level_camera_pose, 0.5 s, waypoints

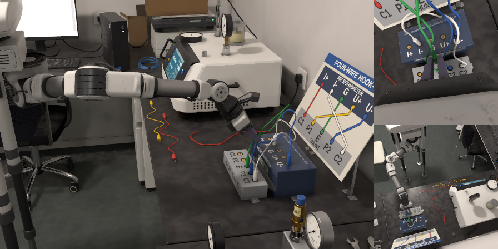R 221 639 1260, 62 78 14, 14 7 -99, 11. Camera 804, 0 42 91, 100 1 0
R555660565562578514514507401011

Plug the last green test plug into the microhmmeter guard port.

R574659570581558513516500401000
